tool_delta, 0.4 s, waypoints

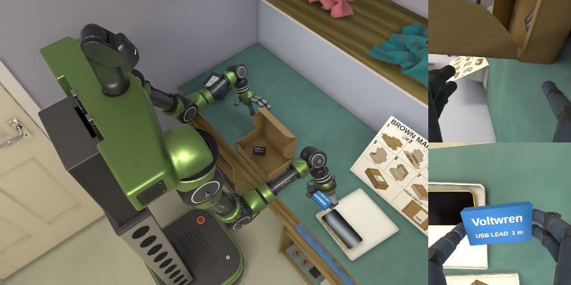R 299 1280 588, 6 100 2, -59 2 81, 81, tips 0 -51 145, 12 47 146, -12 47 147. L 97 1253 1011, 57 33 -75, -27 94 21, 116, tips 0 67 146, 12 -66 146, -12 -66 146. Base. Camera 2121, -9 82 57, 99 11 0

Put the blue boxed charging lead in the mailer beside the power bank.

R564663467500493486485t500511500i500491500m500491500 L500500500500500500499i500500500m500500500 B500500500
